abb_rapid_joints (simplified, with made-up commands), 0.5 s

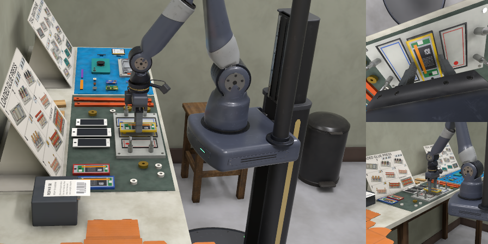R joints 13 25 120 0 35 1, 344 -65 44, -1 0 -100, 24 97 0, 56. Torso joints 513. Base. Camera 894 1560 900, -36 -82 -44, -93 37 7
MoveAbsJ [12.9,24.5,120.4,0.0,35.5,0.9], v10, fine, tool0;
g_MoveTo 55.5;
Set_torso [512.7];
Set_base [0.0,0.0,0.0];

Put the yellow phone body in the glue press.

MoveAbsJ [12.7,25.8,120.6,0.0,34.0,1.1], v20, fine, tool0;
g_MoveTo 46.1;
